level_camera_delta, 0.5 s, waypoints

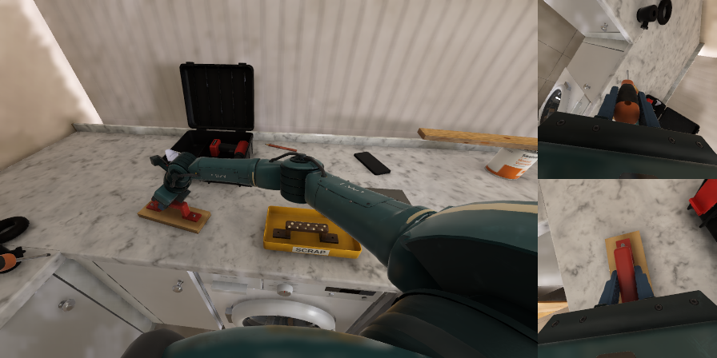R -334 461 439, -57 80 17, 30 1 96, 25. L -424 273 132, -30 77 57, -27 -64 72, 32. Base. Head -28 39. Camera 521, 0 64 77, 100 0 0

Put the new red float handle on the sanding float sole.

R499501499500500500475 L500500500500500500468 B500500500
